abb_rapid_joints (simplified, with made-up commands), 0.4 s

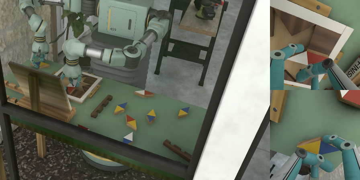R joints 94 82 -107 132 -127 96 -62, 303 -384 21, 0 0 -100, -11 -99 0, 42, tips 0 28 102, 26 14 147, -26 14 147. L joints 79 -6 -83 76 -141 117 88, 456 -124 34, 0 0 -100, 69 72 0, 54, tips 0 -29 102, 33 -19 147, -33 -19 146. Torso joints 308. Base. Camera 1637 435 989, -80 -16 -58, -27 95 12
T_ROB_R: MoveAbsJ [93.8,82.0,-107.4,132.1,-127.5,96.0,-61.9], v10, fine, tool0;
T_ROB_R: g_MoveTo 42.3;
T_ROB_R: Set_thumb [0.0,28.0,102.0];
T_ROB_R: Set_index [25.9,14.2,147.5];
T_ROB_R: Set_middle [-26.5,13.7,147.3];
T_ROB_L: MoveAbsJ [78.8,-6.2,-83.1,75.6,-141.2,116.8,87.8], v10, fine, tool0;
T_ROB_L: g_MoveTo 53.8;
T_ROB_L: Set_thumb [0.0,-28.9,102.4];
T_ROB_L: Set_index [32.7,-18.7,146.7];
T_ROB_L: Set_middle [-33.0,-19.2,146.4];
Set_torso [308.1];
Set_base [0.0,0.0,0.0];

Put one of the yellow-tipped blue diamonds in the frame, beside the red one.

T_ROB_R: MoveAbsJ [96.5,81.9,-105.3,132.9,-125.9,100.4,-64.4], v40, fine, tool0;
T_ROB_R: g_MoveTo 27.3;
T_ROB_R: Set_index [11.0,12.8,143.2];
T_ROB_R: Set_middle [-11.1,12.9,142.6];
T_ROB_L: MoveAbsJ [80.9,-5.8,-82.6,75.9,-139.7,118.4,86.5], v40, fine, tool0;
T_ROB_L: g_MoveTo 53.7;
T_ROB_L: Set_thumb [0.0,-28.3,102.1];
T_ROB_L: Set_index [33.3,-18.9,146.4];
T_ROB_L: Set_middle [-32.6,-19.1,146.3];
